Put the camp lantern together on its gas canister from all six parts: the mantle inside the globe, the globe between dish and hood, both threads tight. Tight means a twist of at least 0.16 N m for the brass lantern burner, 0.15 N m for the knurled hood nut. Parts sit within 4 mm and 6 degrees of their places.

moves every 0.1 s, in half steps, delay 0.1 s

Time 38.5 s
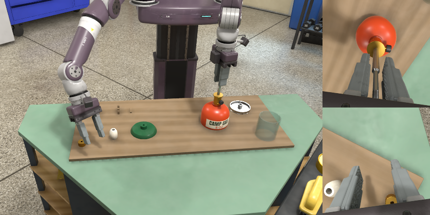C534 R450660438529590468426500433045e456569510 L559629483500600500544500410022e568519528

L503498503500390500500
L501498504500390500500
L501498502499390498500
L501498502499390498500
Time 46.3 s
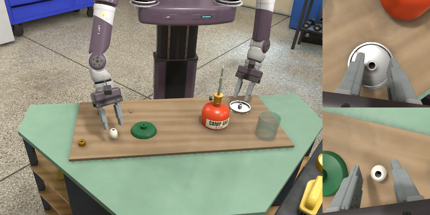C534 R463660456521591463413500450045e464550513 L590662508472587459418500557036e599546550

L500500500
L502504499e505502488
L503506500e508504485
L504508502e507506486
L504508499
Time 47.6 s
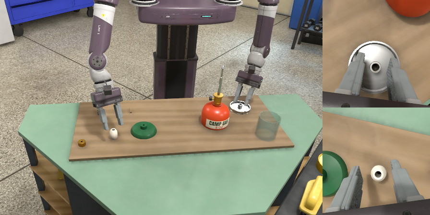C534 R463660456521591463413500450045e464550513 L590667507472587459418500557036e602550544

L501508502
L501508502
L500508503
L501508502
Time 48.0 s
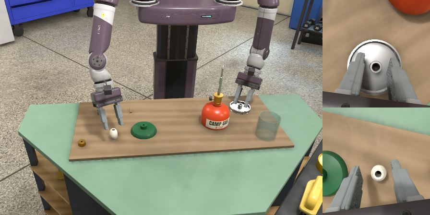C534 R463660456521591463413500450045e464550513 L590670507472587459418500557036e602552543

hold
hold
hold
hold
hold
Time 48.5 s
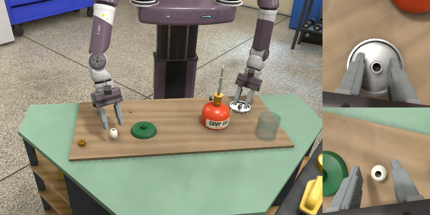C534 R463660456521591463413500450045e464550513 L590671507472587459418500557036e602553543

L500498503
hold
hold
L500498503500500500464
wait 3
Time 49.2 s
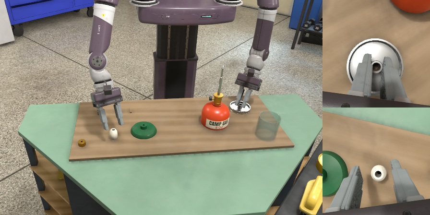C534 R463660456521591463413500450045e464550513 L590671507472587459418500557017e602553543

L500494503
L500474503
L500446500
L497420500
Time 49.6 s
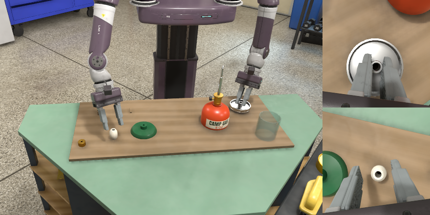C534 R463660456521591464413500450045e464550513 L590665507472587459418501557017e601547544

L492404499
L480400496
L469402492501502502500
L457408490
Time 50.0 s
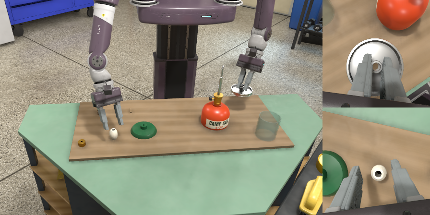C534 R463660456521591464413500450045e464550513 L586644507472587459418501557017e597527548

L447412488
L439416484500504503500
L436418484
L436420484
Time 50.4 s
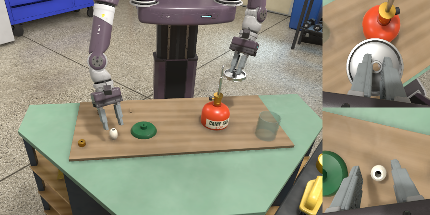C534 R463660456521591464413500450045e464550513 L574626503471587459418500558017e587512553

L434420485500502500500
L434420485500504500500
L437424486
L450448488
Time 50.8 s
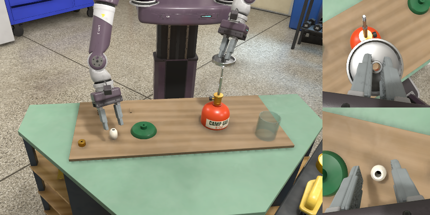C534 R463660456521591463413500450045e464550513 L561611500471587459419501559017e580502556

L467474492500502503500
L483490496
hold
hold
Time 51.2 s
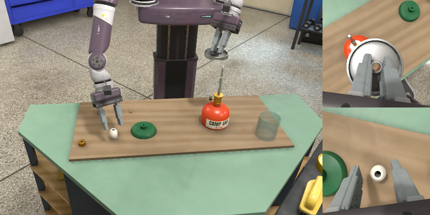C534 R463660456521591464413500450045e464550513 L555606498470587460420500560017e577497557

hold
hold
L507498478
L513498451
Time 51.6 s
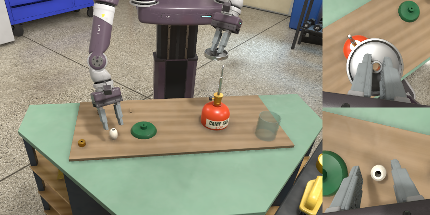C534 R463660456521591463413500450045e464550513 L555606498470586460420500560017e577497557

L517500435
L518502432
L513508451
L507514475
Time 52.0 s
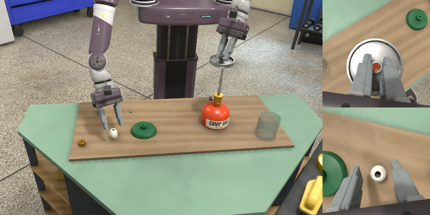C534 R463660456521591464413500450045e464550513 L558607484470587461420499560017e578498546

L503520495
L503528503
L501542504
L503556503
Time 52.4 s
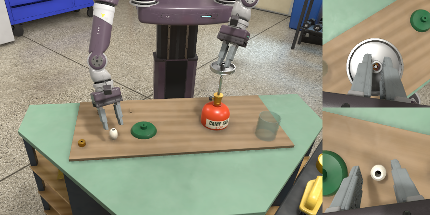C534 R463660456521591463413500450045e464550514 L559613482470587460420500560017e578503542

L501560502
L503558503
L501558504
L501558504
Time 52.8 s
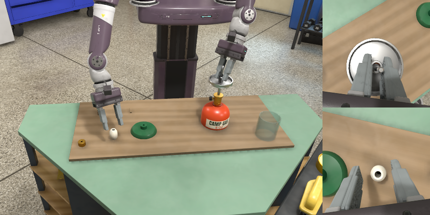C534 R463660456521591464413500450045e464550513 L559627482470587460420500560017e578514538

L501554504
L503544503
L503524503
hold
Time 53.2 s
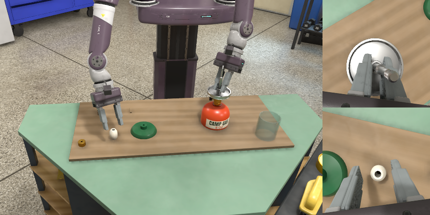C534 R463660456521591463413500450045e464550513 L559638482470587460420500560017e578525536

L501498504
hold
hold
R500502503
R500504506
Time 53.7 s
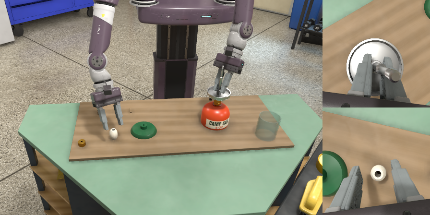C534 R463660456521591463413500450045e464550513 L559638482470587460420500560017e578525536

R500506506
R501506504
R501508504
R500506503
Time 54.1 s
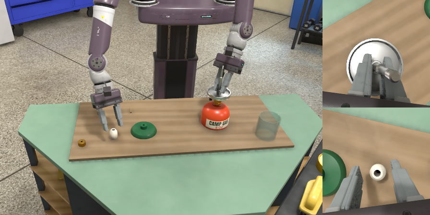C534 R463662456521591464413500450045e463552514 L559638482470587460420500560017e578525536

R501506502
R501506502
R503508503
R503506503
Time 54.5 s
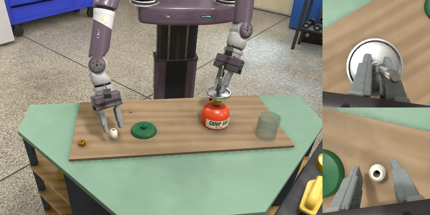C534 R463664456521591464413500450045e463554513 L559638482470587460420500560017e578525536

R501506502
R500506503
hold
hold
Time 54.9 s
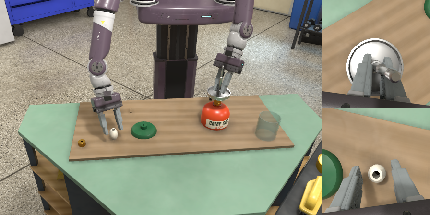C534 R463666456521591464413500450045e463555513 L559638482470587460420500560017e578525536

hold
R503498503
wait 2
R501498504
hold
R503498503
hold
R503500503 L503498503500500500519
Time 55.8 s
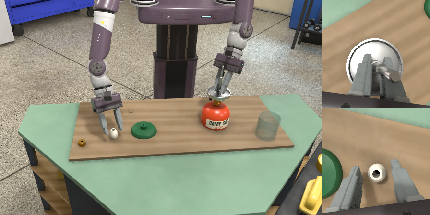C534 R463666457521591463413500450045e463555513 L559638482470587460420500560017e578525536

R501508502
R501516502
R501518502498500501500
R501518502
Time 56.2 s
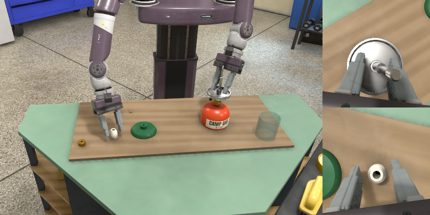C534 R463669457521591464413500450045e463558513 L559638482470587460420500560036e578525536

R500510503
hold
hold
R503498503500500500480
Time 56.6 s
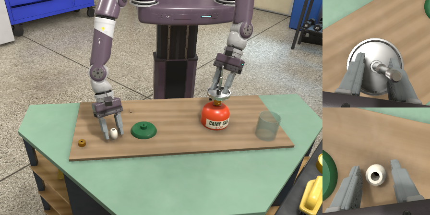C534 R463671457521591463413500450045e463560513 L559638482470587460420500560036e578525536

hold
hold
hold
R503498503500500500497 L503496503
L512482516
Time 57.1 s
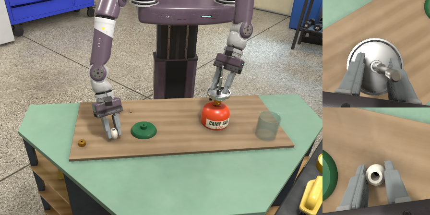C534 R463671457521591463413500450027e463560513 L559638482470587460420500560036e578525536

L525466526
L551464522502498499500
R503492503 L572472507506496498500
R504470502 L582496479507496496500
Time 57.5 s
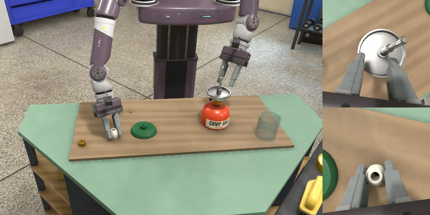C534 R463671457521591463413500450027e463560513 L569631486471587460419500558036e584518538

R510444502500498500500 L584520456509494495540
R532426509500494500500 L583530446508492493540
R558420518500490500500 L582532445508492493540
R579428527500486500500 L583530446508494493518
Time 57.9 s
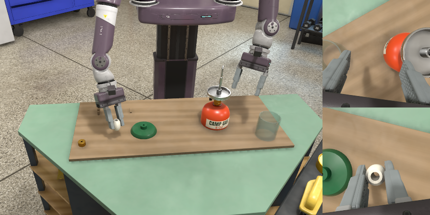C534 R469657458522591464415500447027e467546515 L586637475476591465416499555090e594523527

R591436532500484500500 L582530448508492493500
R595442534500484500500 L570530452505492493500
R594442532502484499500 L557532461503494495500
R594442532502482499500 L537534476
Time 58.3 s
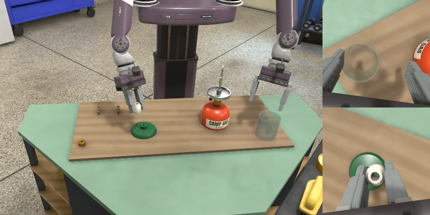C534 R487646464525591466421499439027e476535519 L600643465480593469414499552094e600530521

R593442533502482499500 L516534488500498497500
R593444533502482499500 L506522498
R595442534502484499500
R594442532502484499500
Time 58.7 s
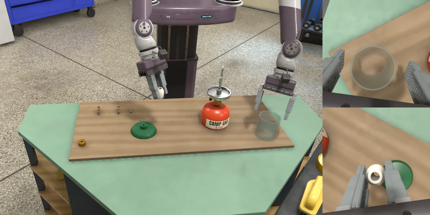C534 R507634470529591469429499430027e488523524 L603649463482594470414500551094e603538519

R594442532500482497500
R594442532500482497500
R593442531502484499500
R593442531502484499500
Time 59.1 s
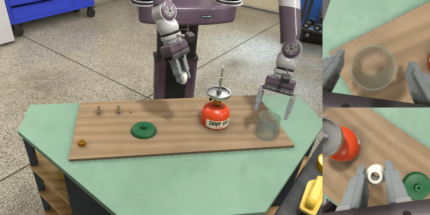C534 R527622476532591473438499422027e498512529 L603649463482593469414500551094e603538519

R594442532502484499500
R593442533502484499500
R588446532500484500500
R571466523499486498500
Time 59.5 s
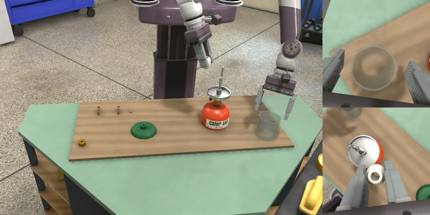C534 R547610483535591477447499415027e508503535 L603649463482593469414500550094e603538519

R548486516500490497500
R523496509
R505496503
hold
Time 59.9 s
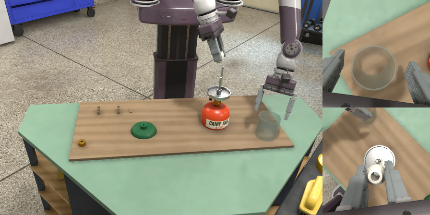C534 R556607485537591479452499412027e513501537 L604649463482593469414500550094e603538519

hold
hold
hold
R496498501
R493498501 L497496503
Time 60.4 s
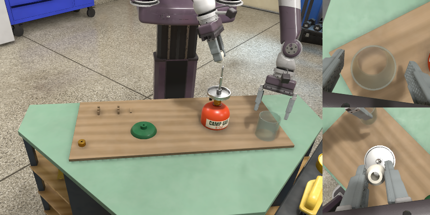C534 R556607485537591479452500412027e513501537 L604649463482593469414500550094e603538519

hold
L497498503
hold
hold
R515502495
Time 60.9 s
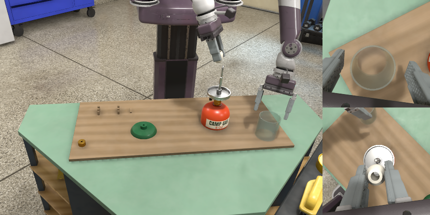C534 R555607485537591479452500412027e512501537 L603649463482593469414500550094e602537519

R528508486
R522516489
R507522496 L498498501
R500528500
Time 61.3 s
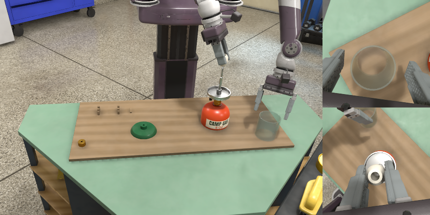C534 R560610483537591480452500412027e515504535 L603649463482593469414500550094e602537519

R497534503
R497544503
R497554503
R498560501
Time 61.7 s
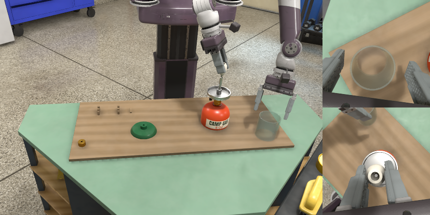C534 R560619483537591480452500412027e517509532 L603648463482593469414500550094e602537519

R498558501
R498552504
R498542504
R497524503
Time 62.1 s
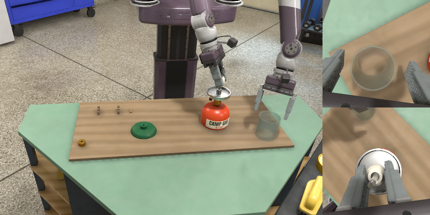C534 R560632483537591480452500412027e519522528 L603649463482593469414500550094e602537519

hold
hold
hold
hold
L498502501
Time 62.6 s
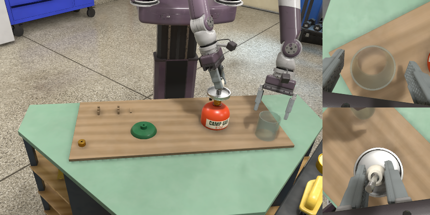C534 R560633483537591479452500412027e519523528 L603648463482593469414500550094e602537519

L500506500
L500506500
L500508500
L500508503
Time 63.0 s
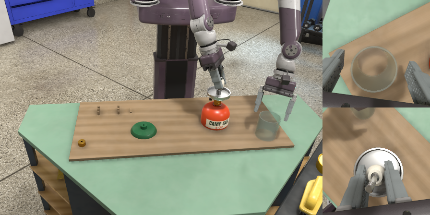C534 R560633483537591479452500412027e519523528 L604650462482593469414500550094e603539518

L500506503
L498506501
L497508503
L497508503
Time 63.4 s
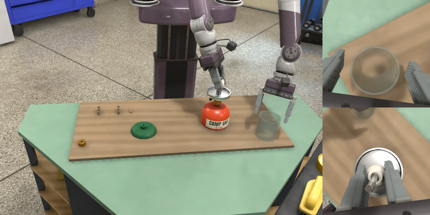C534 R560633483537591479452500412027e519523528 L604652462482593469414500550094e603541518

L497508503
L497508503
L498506501
hold
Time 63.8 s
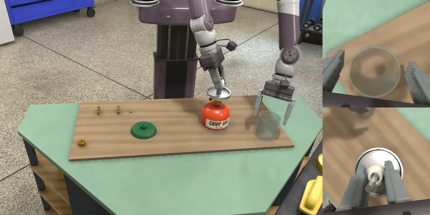C534 R560633483537591479452500412027e519523528 L604654462482593469414500550094e603543518

L500500503
hold
hold
R497500503500500500518 L497510503
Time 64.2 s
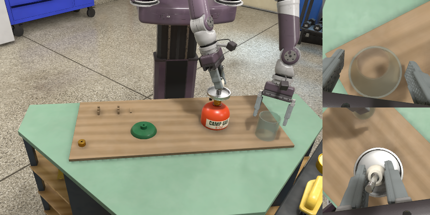C534 R560633483537591479452500412027e519523528 L604655462482593469414500551094e603543518

L497522503
L497528503
L498522501
L498514504
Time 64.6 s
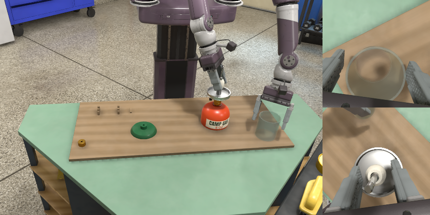C534 R560633483537591479452500412045e519523528 L604660462482594469414500550094e603547517

hold
hold
L498496501498500501475
hold
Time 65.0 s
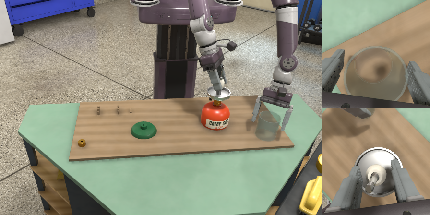C534 R560633483537591479452500412045e519523528 L604661462482593469414500551079e603549517

hold
hold
R494496505
R478486514
R455476521
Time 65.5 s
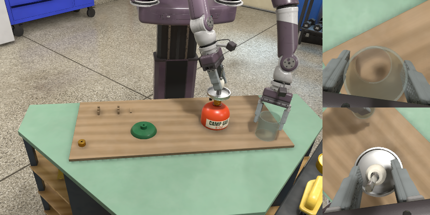C534 R559633483537591479452500412045e519522529 L604661462481593469414500551079e603549517

R424478516500504500500
R402490503500510500500 L497494503
R396508484501514502500 L497470503
R397522470501518502500 L497440503
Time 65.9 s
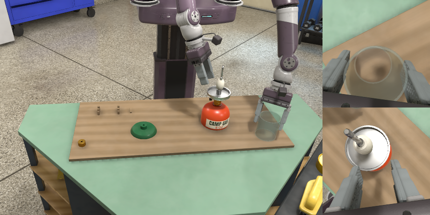C534 R545629485537590478449499414045e509518532 L604661462481593469414500551079e603549517

R399530466500518500500 L495414504
R398528464500518500500 L490398506
R398528464498520501500 L478392511502502499500
R398528464498520501500 L466394516502504499500
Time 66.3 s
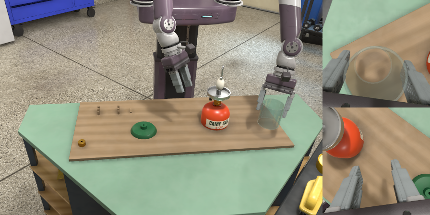C534 R524635478534591474439500421045e497522528 L603644463482593468414500550079e602534520

R398528462498518501500 L455400521
R398528462498518501497 L447404522501504502500
R398528462498520501500 L442408524501506502500
R399528463498520501500 L439410527501506502500
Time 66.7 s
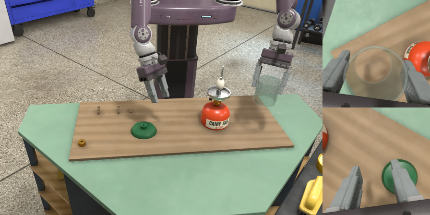C534 R502641470530590470429500430042e486529523 L594623466482593469415501552079e595515527

R399528463500520500500 L437410528501506502500
R399528463500520503500 L436410529501506502500
R398528462500518503500 L431416531501506502500
R398528462498518501500 L427426532500506500500
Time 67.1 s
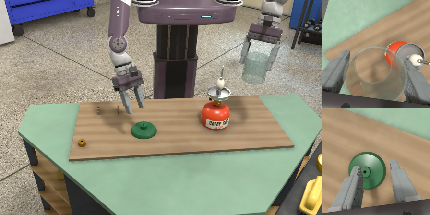C534 R480648461525591466419501441042e474536517 L581604472480593469417501556079e587500538

R399528463498520501500 L415452537502506499500
R399526463498520501500 L409476539501506502500
R398526462498520501500 L428498530501504502500
R401528462498520501500 L455512521
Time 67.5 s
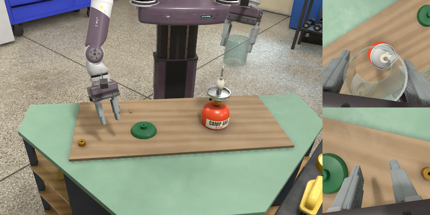C534 R456655452520591463411501454042e459549513 L561593479479593470419501559079e577492547

R410530467497518503500 L479510513
R425530472497514503500
R453532482498510501500
R478534493
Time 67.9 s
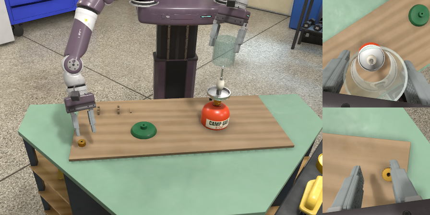C534 R438662445516591461407501464042e452562512 L557595481479593471420500559079e575492547

R492522499
hold
hold
R503498503
